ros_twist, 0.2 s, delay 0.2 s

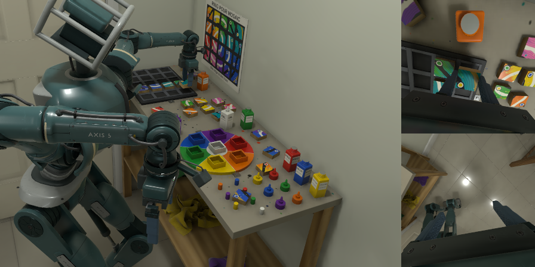R 361 -411 300, 0 0 -100, 0 -100 0, 110. L 198 740 64, -1 1 -100, 59 -81 -1, 47. Base. Camera 513 -1056 923, -11 84 -53, 98 17 7

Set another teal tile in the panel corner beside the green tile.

right_twist: {linear: {x: 0.000, y: 0.000, z: 0.000}, angular: {x: 0.00, y: 0.00, z: 0.00}}
right_gripper: {position: 0.110}
left_twist: {linear: {x: -0.001, y: 0.000, z: -0.066}, angular: {x: 0.04, y: -0.04, z: -0.04}}
left_gripper: {position: 0.039}
cmd_vel: {linear: {x: 0.000, y: 0.000}, angular: {z: 0.00}}
